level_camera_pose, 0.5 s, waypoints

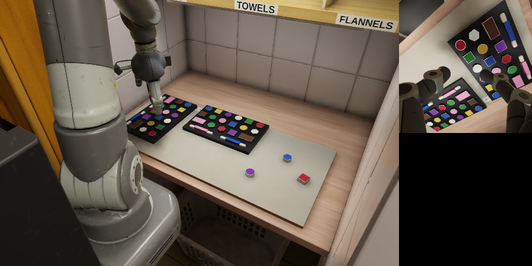R -163 510 795, 0 100 1, -31 -1 95, 49, tips 0 -37 176, 30 124 158, 0 35 178, -30 123 159. Camera 647, -3 63 78, 100 4 0
R459628449500600501469499595049t500500500i500500500m500500500r500500500

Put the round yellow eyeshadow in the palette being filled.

R469626437500600502450498587049t500499500i500501500r500502498
